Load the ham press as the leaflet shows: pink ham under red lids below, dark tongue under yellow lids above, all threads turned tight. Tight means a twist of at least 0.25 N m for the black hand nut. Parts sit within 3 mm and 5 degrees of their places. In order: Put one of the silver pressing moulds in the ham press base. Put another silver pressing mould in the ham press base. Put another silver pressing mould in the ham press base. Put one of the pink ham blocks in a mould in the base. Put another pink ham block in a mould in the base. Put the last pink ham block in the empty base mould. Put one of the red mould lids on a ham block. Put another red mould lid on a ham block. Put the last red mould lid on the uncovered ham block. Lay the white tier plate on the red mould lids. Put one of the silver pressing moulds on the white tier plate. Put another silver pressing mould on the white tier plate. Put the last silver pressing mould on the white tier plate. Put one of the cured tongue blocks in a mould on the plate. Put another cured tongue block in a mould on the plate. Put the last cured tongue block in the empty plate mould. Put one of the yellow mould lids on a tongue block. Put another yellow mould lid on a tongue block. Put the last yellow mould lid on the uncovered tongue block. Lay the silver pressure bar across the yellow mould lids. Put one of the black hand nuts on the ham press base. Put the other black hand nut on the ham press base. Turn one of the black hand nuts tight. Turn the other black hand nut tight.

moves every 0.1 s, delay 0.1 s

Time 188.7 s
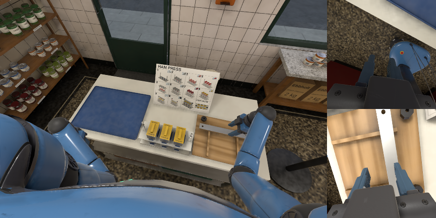C557 R595693336469595508525500597053e569646264 L383693315499600500600501504030e437653260

hold
hold
hold
hold
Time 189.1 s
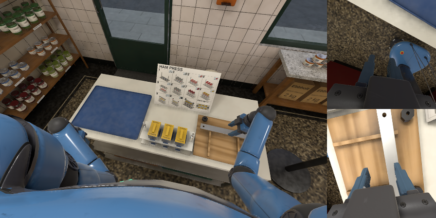C557 R597692336470595508525500597053e572646264 L384694315500600500600500504030e440653260

hold
hold
hold
R499500501
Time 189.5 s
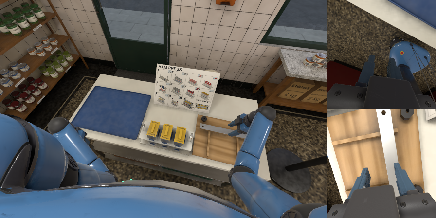C557 R596693336470595508525500597053e571646264 L384693315500600500600500504030e439653260

R500506503
R502514507
R504521511
R505524513
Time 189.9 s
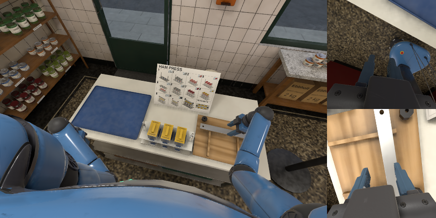C557 R596696337470595508525500597053e572645266 L384694315500600500600500504030e440653260

R503520511
R502513508
R501506504
hold
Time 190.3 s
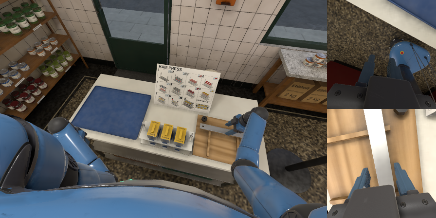C557 R598705342470595507525500597053e574643270 L384694315500600500600500504030e439653260

hold
hold
hold
R500510501
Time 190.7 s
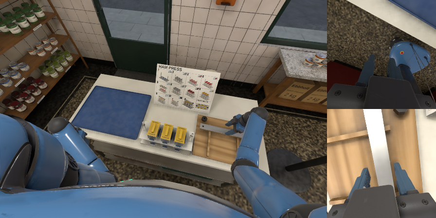C557 R598705343470595508525500597053e574643270 L384693315500600500600500504030e439653260

R500519502
R498519502
R497515501
R498509500
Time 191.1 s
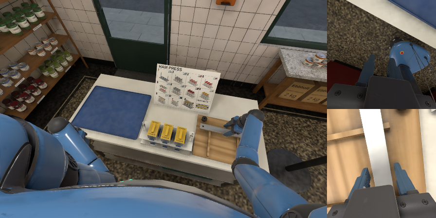C557 R597712343470595508525500597053e574642271 L384694315500600500600500504030e439653260

R499503500
hold
R500499499500500500475
hold
R500500500
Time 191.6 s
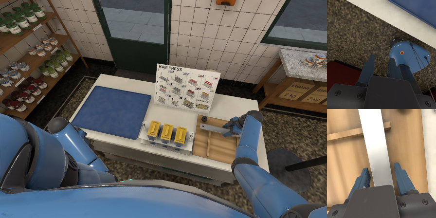C557 R597714343470595508525500597053e574642272 L384694315500600500600500504030e439653260

hold
hold
hold
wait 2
R499489500
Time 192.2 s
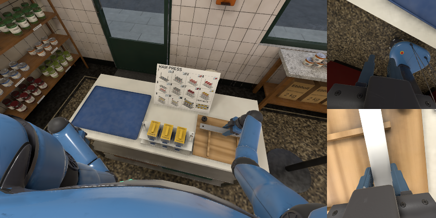C557 R597714343470595508525500597040e574642272 L384694315500600500600500504030e439653260

R496478500
R485467499
R474460498
R465461497
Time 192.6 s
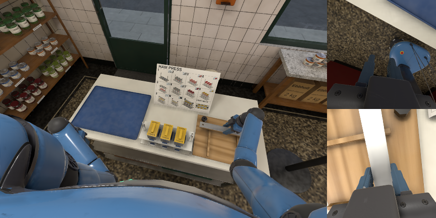C557 R593706343470595508525500597040e571644269 L384693315500600500600500504030e439653260

R458466496
R455470496
R454473497
R453474497501499501500
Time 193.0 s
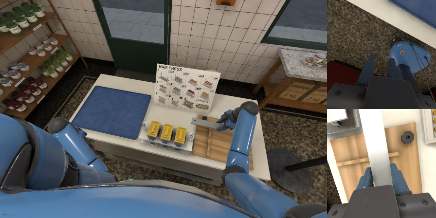C557 R577690342471595508525500597040e564648264 L384694315500600500600500504030e439653260

R452475496
R452476496502500501500
R451477496503500501500
R451477495504500501500
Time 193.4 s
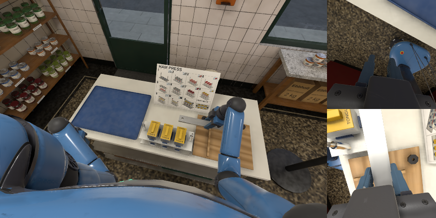C557 R558681340471595509525499597040e557649260 L384693315500600500600500504030e439653260

R451477495504500501500
R450478494503499502500
R450480494503499503500
R450484493
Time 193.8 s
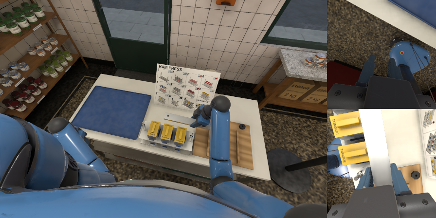C557 R534671338470594515525493597040e551650257 L384694315500600500600500504030e439653260

R449489491499500501500
R452497490496500500500
R458505489494499500500
R470508492495499500500
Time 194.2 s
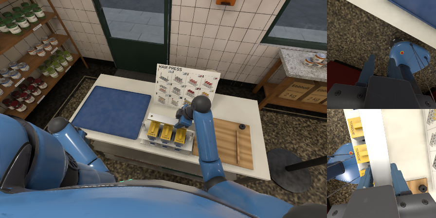C557 R512667334469594514525494597040e546650258 L384694315500600500600500504030e439653260

R482507495497500499500
R491504497
R496501498499500500500
R498500498
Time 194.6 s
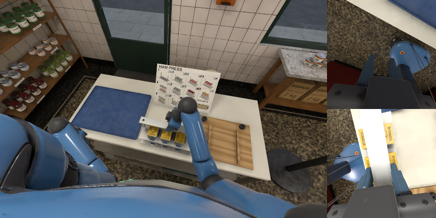C557 R502670331470595508525499597040e543650258 L384694315500600500600500504030e439653260

R499499499
hold
hold
R500499500
R499501500500500501500
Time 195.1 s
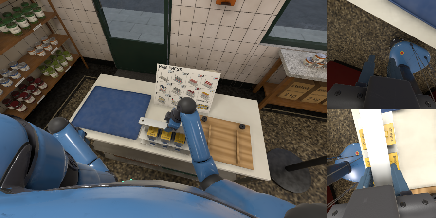C557 R502671331470595508525500597040e543650258 L384694315500600500600500504030e439653260

R499503499
R499504499
R499504499
R499503500
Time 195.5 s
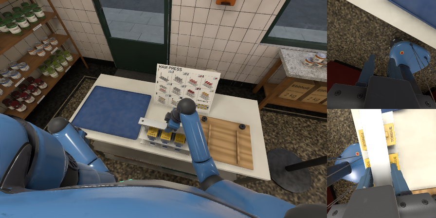C557 R501673331470595508525500597040e543650258 L384694315500600500600500504030e439653260

R500503500
R500503499
R500504499
R500504500
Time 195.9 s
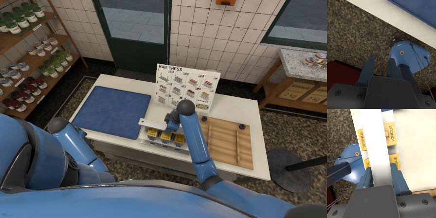C557 R501675331470595507525500597040e543650257 L384694315500600500600500504030e439653260

R500504500
R500503500
R500503499
R500503499
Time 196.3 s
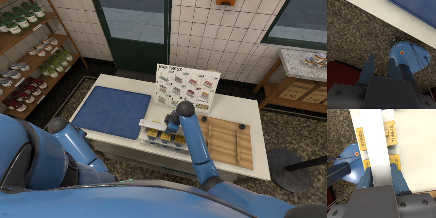C557 R501677331470595507525500597040e543650256 L384694315500600500600500504030e439653260

R500498499
hold
hold
hold
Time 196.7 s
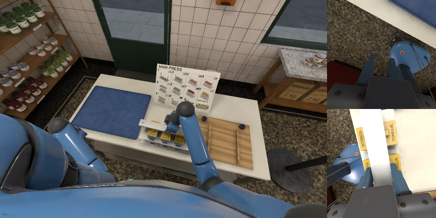C557 R501677331470595508525500597040e544650256 L384694315500600500600500504030e439653260

hold
hold
R501499500
R501500500
R500501500
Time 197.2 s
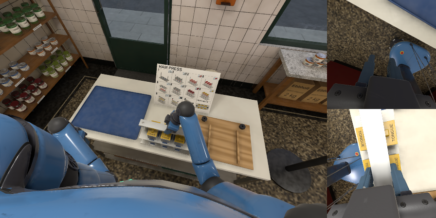C557 R501678331470595508525500597040e544650256 L384694315500600500600500504030e439653260

R500500499
R500500499
R500501500
R500501500
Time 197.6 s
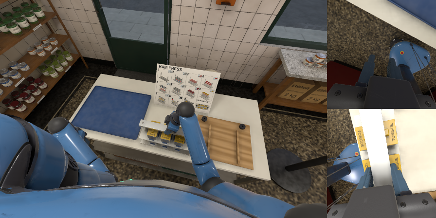C557 R501679331470595508525500597040e544650256 L384694315500600500600500504030e439653260

R500500499
R500501499
R500501499
R500501499
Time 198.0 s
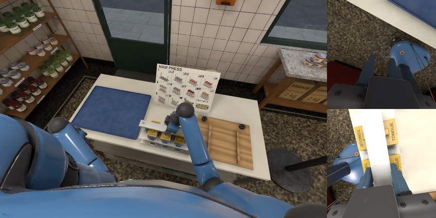C557 R501680331470595508525500597040e544651255 L384694315500600500600500504030e439653260

R501501500
R501501500
R500501500
hold
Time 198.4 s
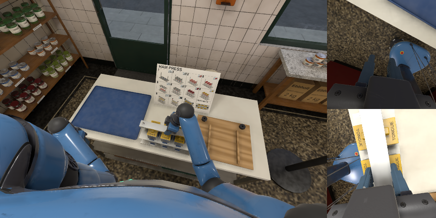C557 R501681331470595507525500597040e544651255 L384694315500600500600500504030e439653260

R500501499
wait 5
R501500500
R501500499
R500500498
R499501498
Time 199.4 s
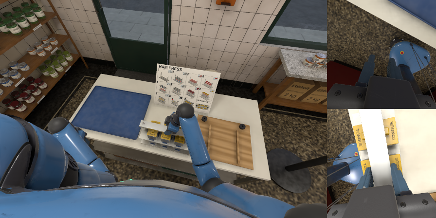C557 R501681331470595508525500597040e544651255 L384694315500600500600500504030e439653260

R499500500
hold
R498500501
R498500502
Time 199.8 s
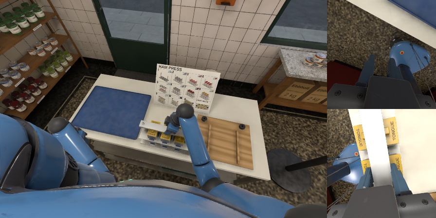C557 R501681331470595508525500597040e544651255 L384693315500600500600500504030e439653260

R500500503
hold
hold
R500501503
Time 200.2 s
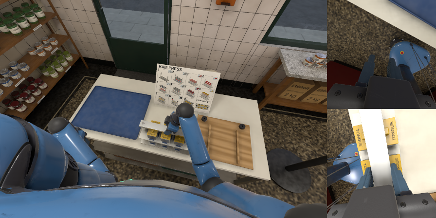C557 R501681332470595507525500597040e544651256 L384693315500600500600500504030e439653261

R501500502
R502500502
R502500501
hold
R503501500
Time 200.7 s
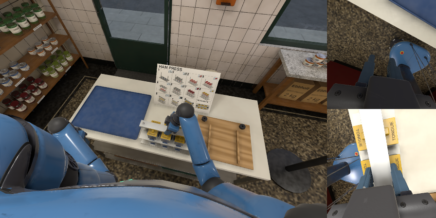C557 R502681332470595507525500597040e544651256 L384694315500600500600500504030e440653260

R503500499
R502500499
R500500499
R499500498
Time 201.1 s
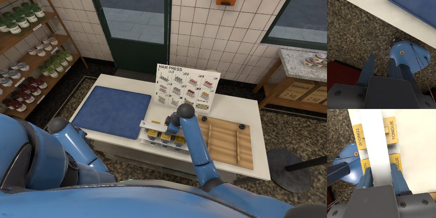C557 R502681331470595508525500597040e544651255 L384694315500600500600500504030e439653260

R498500498
R497500499
R496500500
hold
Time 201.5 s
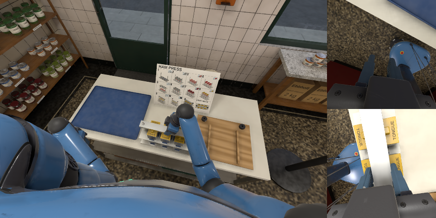C557 R501681331470595508525500597040e544651255 L384693315500600500600500504030e439653260

R497501501
R497501502
R496500503
R496500504
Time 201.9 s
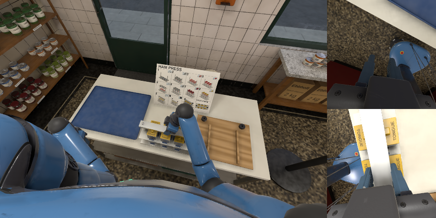C557 R500681331470595507525500597040e543651256 L384693315500600500600500504030e439653261

hold
R497500504501500500500
R498500503501499500500
R499500501
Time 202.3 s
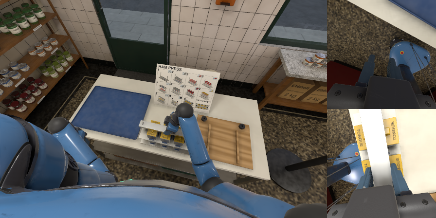C557 R500681332470595507525501597040e543651256 L384693316500600500600500504030e439653261

R500500500
R501500500
R502500499500501500500
R502500499500502500500
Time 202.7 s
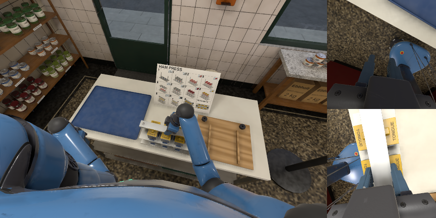C557 R501681331470595508525500597040e544651255 L384694315500600500600500504030e439653260

R501500499500503500500
hold
R501500500500501500500
hold
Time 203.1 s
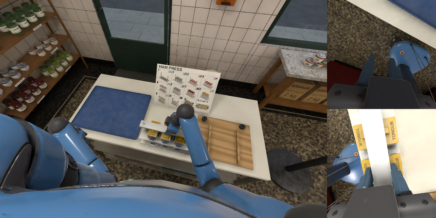C557 R502681331470595508526500597040e544651255 L384694315500600500600500504030e439653260

R502500500
R503500501
R503500501
R504500501
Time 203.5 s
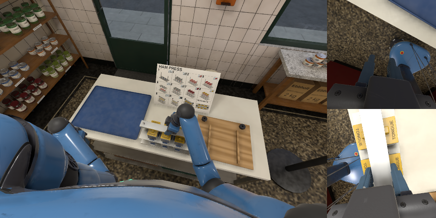C557 R502681331470595508526500597040e544651255 L384694315500600500600500504030e440653260

hold
R506500502
R507500501
R502499500500500500500
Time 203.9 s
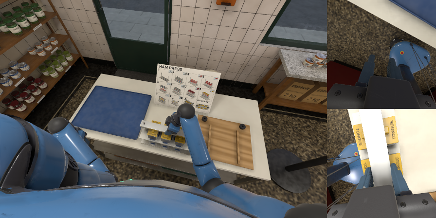C557 R503681331470595508526500597040e545651255 L384694315500600500600500504030e440653260

hold
hold
hold
hold
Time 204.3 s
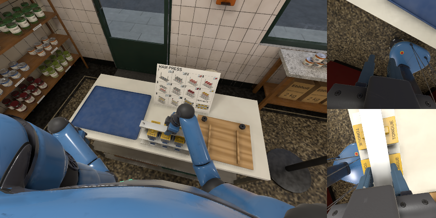C557 R502681331470595508526500597040e544651255 L384694315500600500600500504030e439653260

hold
hold
R502500500
hold
R502501500
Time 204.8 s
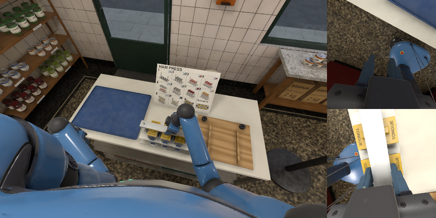C557 R502681331470595508526500597040e544651255 L384694315500600500600500504030e440653260

R501501500
hold
R501500500
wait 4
R500500499
R500500500
R500500501
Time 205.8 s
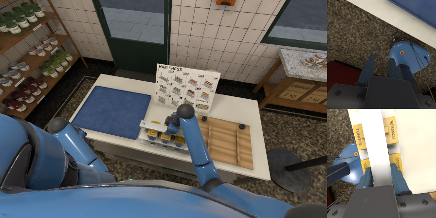C557 R502681331470595508526500597040e544651255 L384694315500600500600500504030e439653260

hold
hold
R501500502
hold
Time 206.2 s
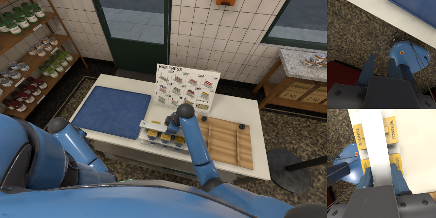C557 R502681331470595508525500597040e544651255 L384694315500600500600500504030e439653260

R502501501
R502500500
R502500499
R502500498
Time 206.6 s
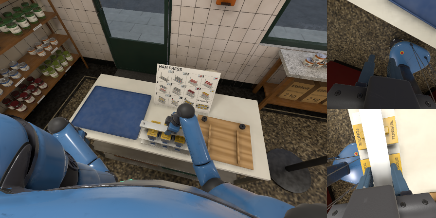C557 R502681331470595508525500597040e544651255 L384694315500600500600500504030e440653260

R502500497
hold
R501501496
R500501495
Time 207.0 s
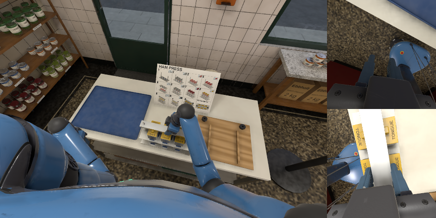C557 R502681331470595508525500597040e545651254 L384694315500600500600500504030e440653260

hold
R500500497
R500500498
R499500499500499500500
R499500500500497500500
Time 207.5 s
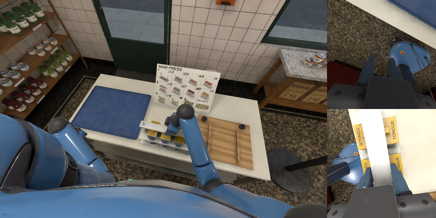C557 R502681330470595508525500597040e544651254 L384694315500600500600500504030e439653260

R499501500500496500500
R499500500500498500500
R499500500500501500500
hold
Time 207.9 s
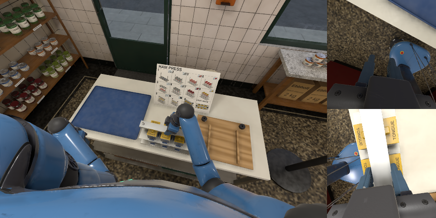C557 R501681331470595508524500597040e544651255 L384693315500600500600500504030e439653260

R499500501500501500500
hold
R501500502
R502500503
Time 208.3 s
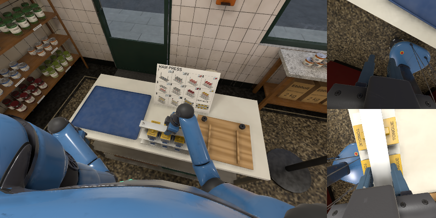C557 R501681331470595508525500597040e544651255 L384693315500600500600500504030e439653260

hold
R503500503500501500500
R504500503
R505501504
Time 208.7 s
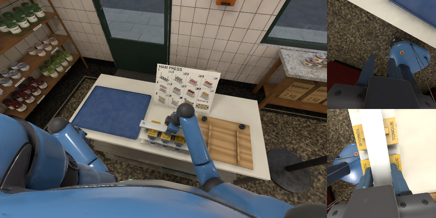C557 R502681332470595507525500597040e544651256 L384694316500600500600500504030e440653261

R505500504
R504500502
R502500501501500500500
R501499500
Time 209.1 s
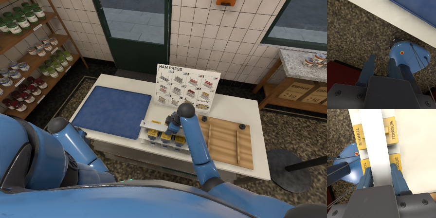C557 R502681332469595507525501597040e545651256 L384694316500600500600500504030e440653261

R501498500500499500500
R500497499
hold
R499498499500501500500
